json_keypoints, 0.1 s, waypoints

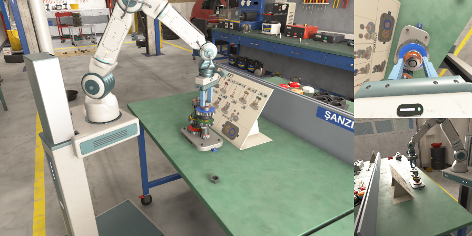R 403 -320 209, 0 0 -100, -99 -16 0, 45. Base. Camera -401 -1052 644, 59 68 -43, 75 -66 -2
{"arm": {"points": [402.3, -319.5, 328.6, 434.9, -314.1, 208.7, 370.6, -324.9, 208.5]}, "base": [0.0, 0.0, 0.000]}

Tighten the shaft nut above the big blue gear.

{"arm": {"points": [401.7, -319.7, 327.6, 434.5, -315.0, 207.7, 370.1, -324.9, 207.4]}, "base": [0.2, 0.0, 0.000]}
